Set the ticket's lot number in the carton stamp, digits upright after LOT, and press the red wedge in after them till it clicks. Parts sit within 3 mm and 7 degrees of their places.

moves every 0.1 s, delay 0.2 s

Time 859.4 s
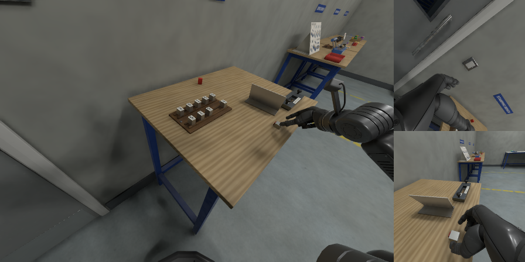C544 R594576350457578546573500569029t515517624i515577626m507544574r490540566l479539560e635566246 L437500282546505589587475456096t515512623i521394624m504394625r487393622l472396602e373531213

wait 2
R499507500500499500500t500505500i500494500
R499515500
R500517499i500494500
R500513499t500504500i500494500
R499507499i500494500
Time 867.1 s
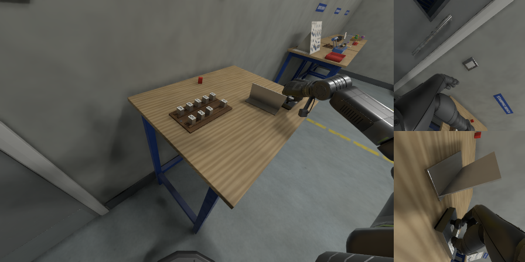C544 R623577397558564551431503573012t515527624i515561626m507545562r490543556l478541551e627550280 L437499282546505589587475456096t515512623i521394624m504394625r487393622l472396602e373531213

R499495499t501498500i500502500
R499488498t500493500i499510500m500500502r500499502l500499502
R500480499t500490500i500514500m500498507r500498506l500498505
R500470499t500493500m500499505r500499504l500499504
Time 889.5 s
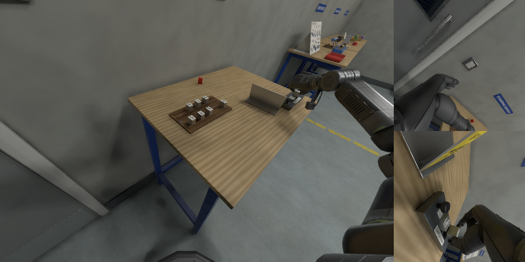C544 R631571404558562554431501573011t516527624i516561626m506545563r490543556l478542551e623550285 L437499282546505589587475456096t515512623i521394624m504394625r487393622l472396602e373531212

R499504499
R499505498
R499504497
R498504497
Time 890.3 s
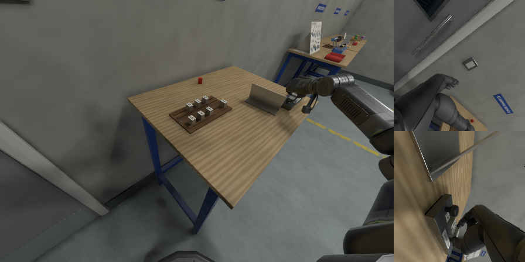C544 R630576403558562553432501573011t516527624i516561626m506545563r490543556l478542551e624551284 L437499282546505589587475456096t515512623i521394624m504394625r487393622l472396602e373531212

R499501497
R499501498
R498500498
R498499498
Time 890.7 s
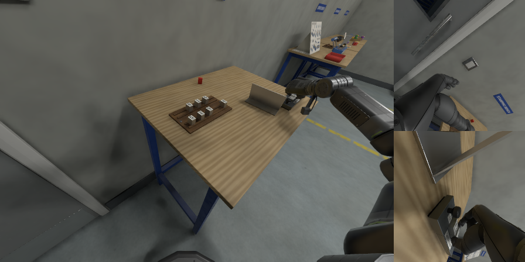C544 R630577403558562553432501573011t515528624i516561626m506545563r490543556l478542551e624551284 L437499282546505589587475456096t515512623i521394624m504394625r487393622l472396602e373531212

hold
hold
R498499498t502510498i501490497
Rt501500500i500499500
Rt500499500i500501500
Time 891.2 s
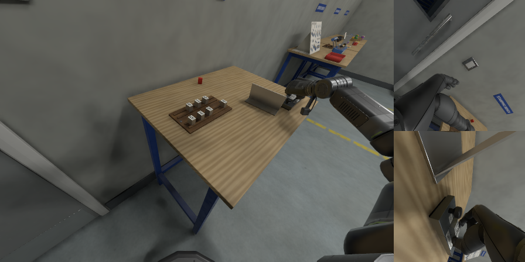C544 R630577403558562553432501573011t515527624i516561626m506545563r490543556l478542551e624551283 L437499282546505589587475456096t515512623i521394624m504394625r487393622l472396602e373531212

R498497498t500499500i500502500
R498496498t500499500
R499494499t500498500i500502500
R500488499t500492500i500510500m500499504r500498504l500500502
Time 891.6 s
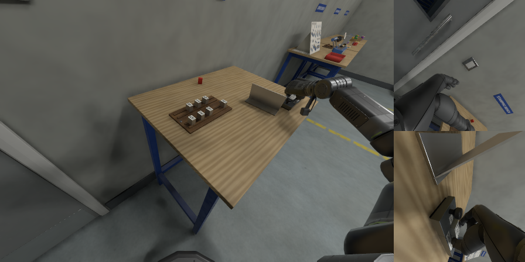C544 R630578402558562553432501573014t515525624i516563626m506545563r490543556l478542551e624551283 L437499282546505589587475456096t515512623i521394624m504394625r487393622l472396602e373531212

R500481499t500489500i499514500l500499503
R500470498t500492500m500499508r500498507l501498506
R500460498t500498500i500505499m500499507r500499505
R500450499m500500506r500500504l500500503
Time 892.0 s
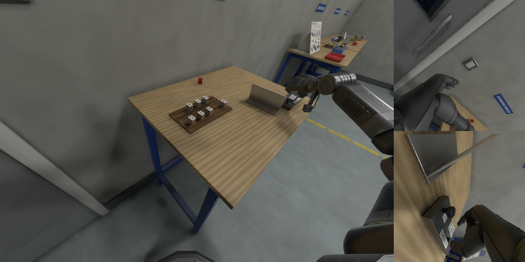C544 R630573402558562553431501573027t515517624i515574626m506544566r490541559l478541553e624550284 L437499282546505589587475456096t515512623i521394624m504394625r487393622l472396602e373531212

R496443498m500500504r500500502l500500502
R483447492r500500502l500500502
R467457484r500500502l501499502
R451475476l500500501
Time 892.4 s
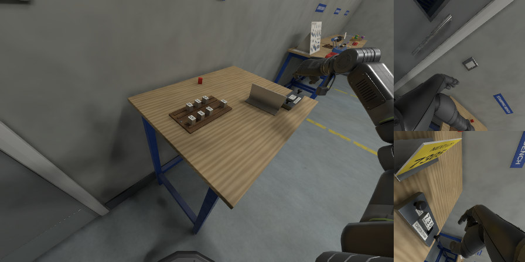C544 R629553402557562553431501573029t515517624i515576625m506544574r490541564l478540558e622548287 L437499282546505589587475456096t515512623i521394624m504394625r487393622l472396602e373531212

R440489470r500500501l500500501
R435498468
R435499468500500501500e502498499
R434499469e498496504
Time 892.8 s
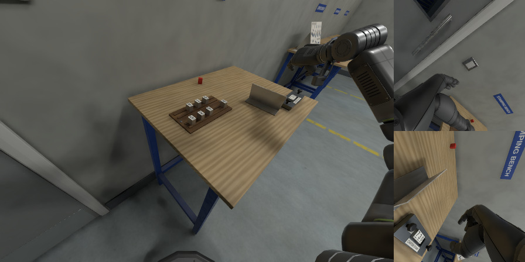C544 R609545393558562553432501573028t515517624i515576625m506543574r490541566l478539559e622547286 L437500282546505589587475456096t515512623i521394624m504394625r487393622l472396602e373531212

R434499468e493494510
R433500468e488494516
R434499469e484492520
R434499469499500501500e479489524
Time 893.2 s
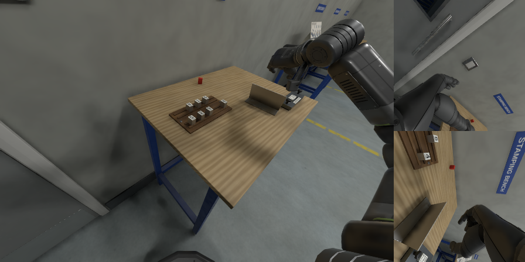C544 R583545380557562554431500573028t515517624i515576625m506543574r490540566l478539560e622546287 L437500282546505589587475456096t515512623i521394624m504394625r487393622l472396602e373531213

R434498468
R434498468
R434499468
R435499469e456484532
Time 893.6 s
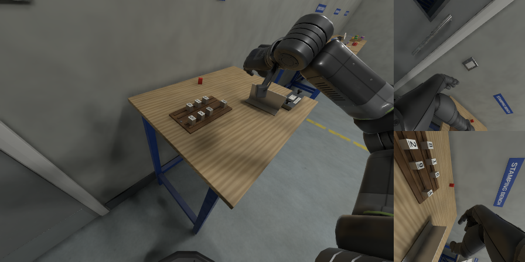C544 R557545368557563553432500573028t515517624i515576625m506543574r490540566l478539560e614542296 L437500282546505589587475456096t515512623i521394624m504394625r487393622l472396602e374531213

R435499469e451481530
R435498469e444480528
R435500468e442477523
R436505469499500501500e443467513 Le500501500
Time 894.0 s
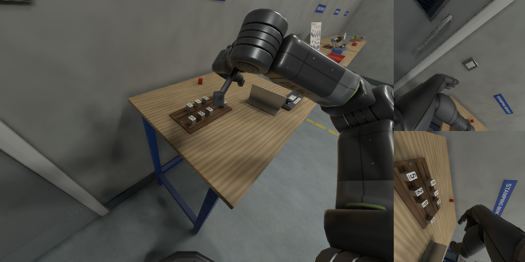C544 R530545356557563553432500573028t515517624i515576625m506543574r490540566l478539560e597536309 L437500282546505589587475456096t515512623i521394624m504394625r487393622l472396602e374531213

R442513472e448460503
R461528480e465471499
R481543489e480494502
R495547496500500501500e490511506
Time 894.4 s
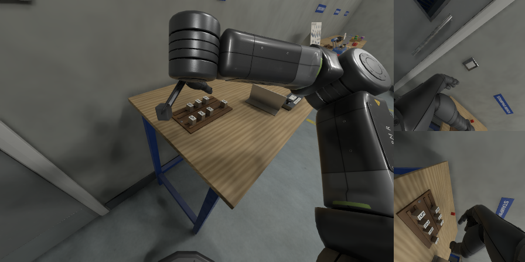C544 R506548345557563553432500573028t515517624i515576625m506543574r490540566l478539560e575523315 L437500282546505589587475456096t515512623i521394624m504394625r487393622l472396602e374531213

R500541499e496516508
R501529500
R501519499
R501509499
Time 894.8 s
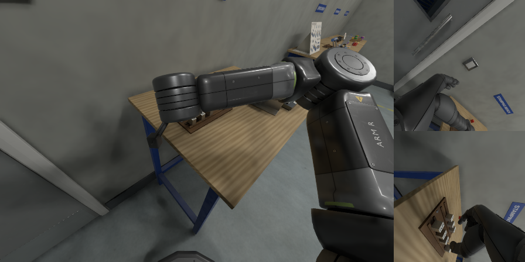C544 R503566343557563553432500573028t515517624i515576625m506543574r490540566l478539560e569524316 L437500282546505589587475456096t515512623i521394624m504394625r487393622l472396602e374531212

R501504499
hold
hold
hold
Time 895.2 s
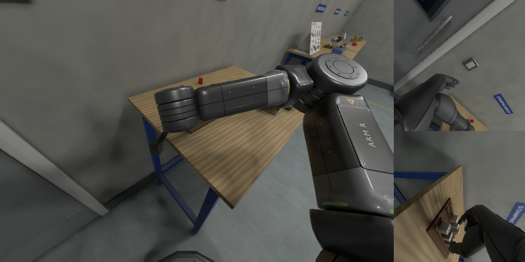C544 R503570343556563553432500573028t515517624i515576625m506543574r490540566l478539560e569526317 L437499282546505589586475456096t515512623i521394624m504394625r487393622l472396602e374531213

hold
hold
R502499500
R502500500
R502500500
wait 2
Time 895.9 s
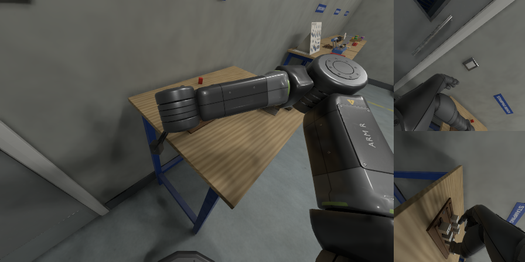C544 R503570343556564553432500573028t515517624i515576625m506543574r490540566l478539560e569527317 L437499282546505589586475456096t515512623i521394624m504394625r487393622l472396602e374531213

hold
R500506500t500505500i499496500
R500513500
R500516500t500505500i500496500
R500512500t500505500i500495500
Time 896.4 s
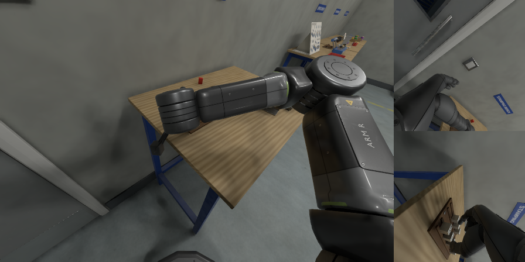C544 R503572344556564553432500573026t515519625i515575625m506543574r490540566l478539560e569527317 L437499282546505589587475456096t515512623i521394624m504394625r487393622l472396602e374531213

R500507499t500504500
R500503499t500504500i500496500
Rt500505500i500495500
Rt500505500
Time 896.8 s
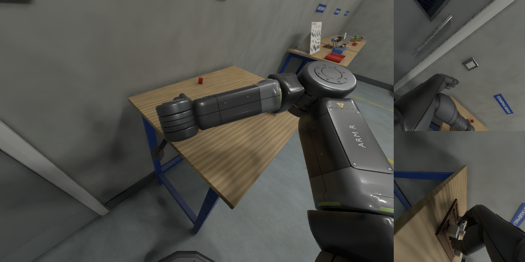C544 R503576344556564553432500573018t515524625i515570625m506543574r490540566l478539560e568530318 L437499282546505589587475456096t515512623i521394624m504394625r487393622l472396602e374531213

Rt500505500i500495500
Rt500505500i500495500
Rt500501500i500499500
R501497499t501508498i502493498m500500499r500500499l501500499
